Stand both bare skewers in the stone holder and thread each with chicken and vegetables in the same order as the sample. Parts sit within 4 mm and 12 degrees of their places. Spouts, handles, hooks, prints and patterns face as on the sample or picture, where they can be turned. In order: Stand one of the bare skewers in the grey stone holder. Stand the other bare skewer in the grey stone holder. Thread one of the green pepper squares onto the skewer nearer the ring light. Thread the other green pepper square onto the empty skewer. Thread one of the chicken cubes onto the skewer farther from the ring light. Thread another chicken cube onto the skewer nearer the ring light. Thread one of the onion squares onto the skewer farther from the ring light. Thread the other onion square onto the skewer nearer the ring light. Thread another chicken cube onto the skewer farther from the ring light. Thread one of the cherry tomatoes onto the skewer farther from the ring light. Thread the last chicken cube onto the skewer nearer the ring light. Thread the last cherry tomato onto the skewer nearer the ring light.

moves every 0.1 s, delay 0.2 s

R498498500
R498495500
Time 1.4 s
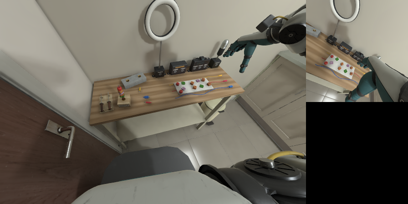C554 R589565354499600500485500599096t515488623i521606624m504606625r487607622l472604602e623554265 E492552

R499489500e498503505
R499481501e495502509
R498474501e493498512
R497470501e489500517
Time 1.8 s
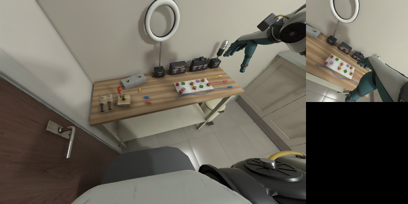C554 R589565354499600500485500599096t515488623i521606624m504606625r487607622l472604602e623557266 E492552

R498469501e488497518
R498472501e492490511
R498474501e496483505
R498475500e497481502
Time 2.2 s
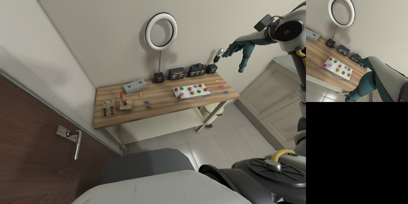C553 R588564356499600500485500599096t515488623i521606624m504606625r487607622l472604602e618568275 E492552

R499476500e498480500
R499477501e499480500
R498479501e501478497
R498483500e506473490
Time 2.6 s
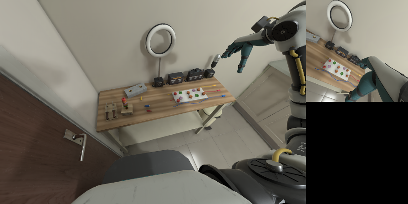C552 R588564358499600500485500599096t515488623i521606624m504606625r487607622l472604602e616571279 E492552

R498490500e506480490
Re503492494
hold
hold
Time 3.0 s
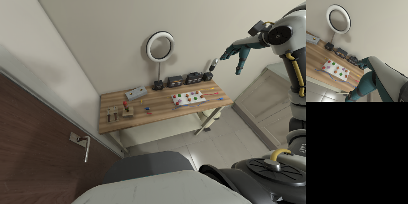C552 R588567358499600500485500599096t515488623i521606624m504606625r487607622l472604602e616570278 E492552

hold
hold
hold
Rr500497501
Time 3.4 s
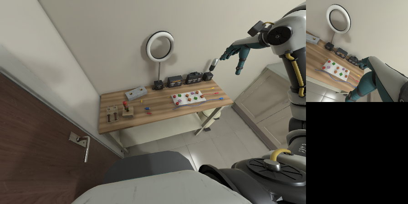C552 R588567358499600500485500599096t515488623i521606624m504606625r487607622l472604602e616570278 E492552

Ri501500500m501500500r500476499l501488505
Ri502500500m502500500r501442481l505457504
Ri502500500r502441455l507438480
Rr503464451l505451456
Rl503479459
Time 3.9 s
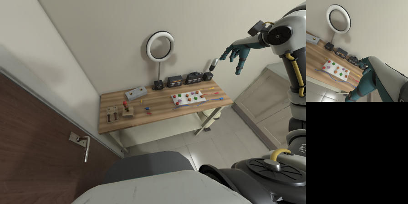C552 R588567358499600500485500599096t515488623i523605624m505606625r488561612l475573609e616570278 E492552

Rl501498479
Rl500502493
R498499500t500508501i500489501m500492500r500501495l500501495
R495502500499499500500t500512501i500485501m500488500
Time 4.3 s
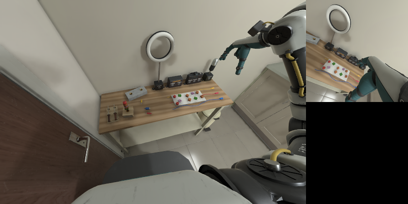C552 R588567358499600500485500599096t515488623i523606624m506606625r490540570l479538564e616570278 E492552

R492506499498497501500t500513501i501487500m500488500r500500497
R487512499497495502500t500512500i501489500m500488500
R482519497496494502500t500513500i500488500m500488500
R476526495495492503500t500512500i500488500m501488500
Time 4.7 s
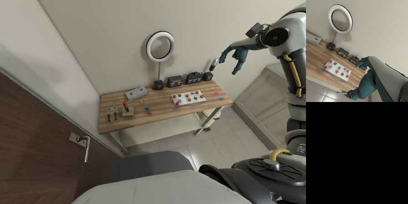C552 R586569358499600498483502598076t515501624i524590625m506594625r490540566l479539559e616571278 E492552

R471531493494490504500t500512500i500488500m501488500
R467536491492488505500t500511500i500489500m500488500
R463539489491487506500t500509500i500495500m500489500
R462540486491487507500t500502500i500497500m500495500
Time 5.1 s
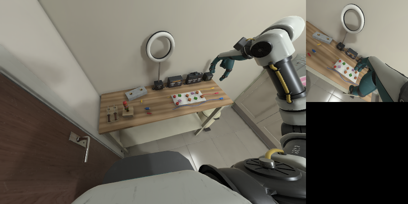C552 R577581355495599490471508595045t515516624i524574625m507578625r490540566l479539559e615575277 E492552

R462540483492487508500t500503500m500497500
R462538479492487508500t500501500i500498500
R462535477492487509500t501510498i499494499m500494498r500500498l500501499
R462533474492487510500t500502500i500499500m500499500r500501500l500500501
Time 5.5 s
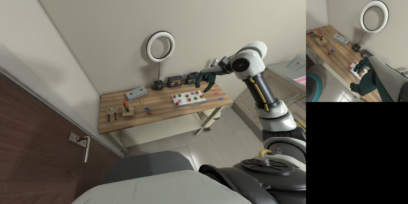C552 R562597348488596476453515587033t515522624i524570625m506570625r490540566l479539559e610587277 E492552

R462532473492488510500i500501500m500501500r500500501l500500501
R466528474493489509500r500500501
R470523476494490508500
R475518479495492507500
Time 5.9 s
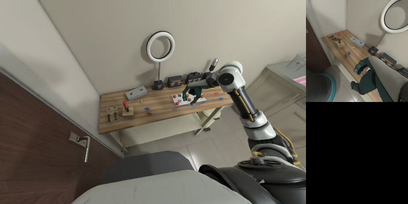C552 R547611338481591463436517575029t515525624i524568625m506569625r490540566l478539560e604598274 E492552

R480513484496495506500
R486508489497497504500
R491504493498498502500
R495501496
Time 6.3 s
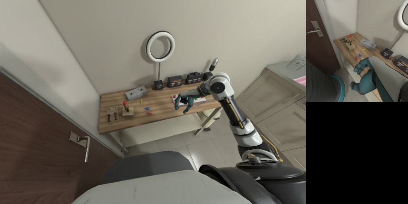C552 R538618329476586455427515567030t515524624i524569625m506569625r490540566l478539560e598607270 E492552

R498500499500499500500
R499499500
hold
hold
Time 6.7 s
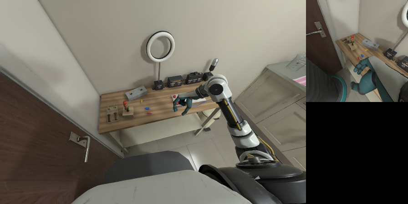C552 R536619328476585454426515566030t515524624i524569625m506569625r490540566l478539560e596609269 E492552

hold
hold
R498497500
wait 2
R498499499
hold
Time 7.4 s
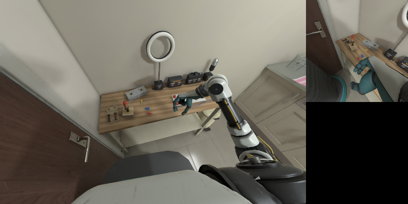C552 R536619328476585454426515566030t515524625i524569625m506569625r490540566l478539560e596609270 E492552

hold
B500499504
B502497513
B503495526
B504493538
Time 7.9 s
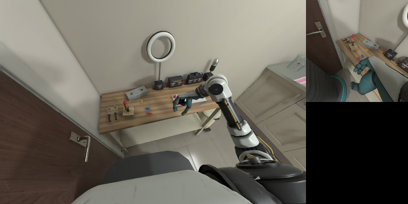C552 R536619328476585454426515566030t515524625i524569625m506569625r490540566l478539560e596609270 E492552

B506491548
B508488557
B508487565
B508487571
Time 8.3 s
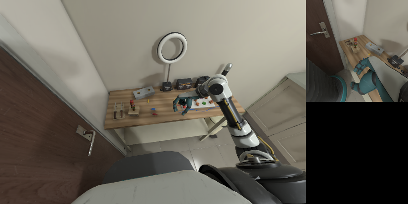C552 R536619328476586454426515566030t515524625i524569625m506569625r490540566l478539560e596609268 E492552

B509486574
B510485576
B510486575
B509486573
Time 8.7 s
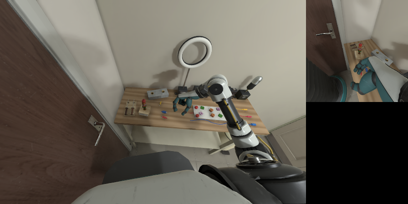C552 R536619328476585454426515566030t515524625i524569625m506569625r490540566l478539560e596609267 E492552

B508487568
B508488563
B507489555
B505491544
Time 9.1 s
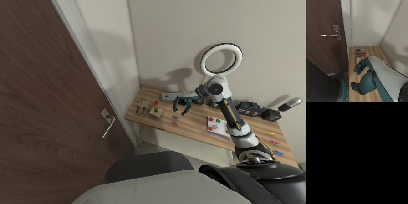C552 R536619328477585454426515565030t515524625i524569625m506569625r490540566l478539560e595609267 E492552

B504493534
B503496522
B501498510
hold
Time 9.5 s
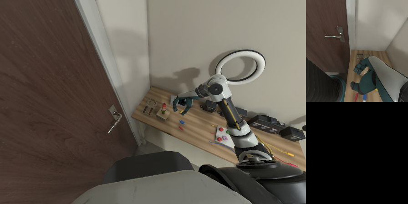C552 R536619328477585454426515565030t515524625i524569625m506569625r490540566l478539560e595609268 E492552

hold
hold
hold
hold
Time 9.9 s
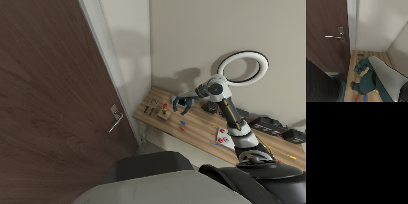C552 R536619328477585454426515565030t515524625i524569625m506569625r490540566l478539560e596609270 E492552

hold
hold
hold
E494499
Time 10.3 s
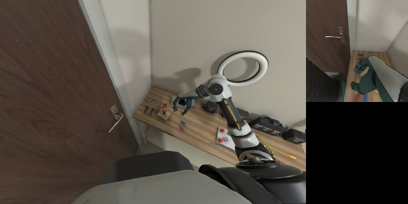C552 R536619328476585454426515566030t515524625i524569625m506569625r490540566l478539560e596609270 E492552

E473495
E442490
E415485
E406484
E419486
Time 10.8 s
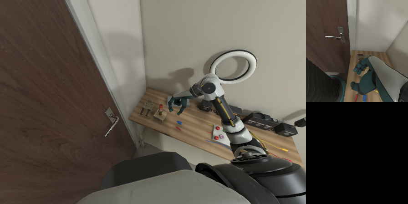C551 R527619331481585452420515558030t515524625i524569625m506569625r490540566l478539560e592609279 E486551

E449491
hold
hold
hold
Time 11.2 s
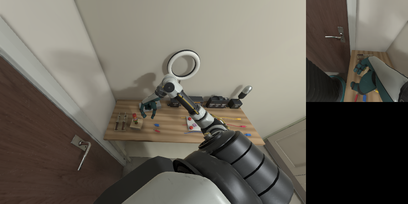C548 R491620333499585448405515526030t515524625i524569625m506569625r490540566l478539560e570611307 E466548

hold
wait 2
R495498501499500501500
R491497503498500502500
R484497506497500503500
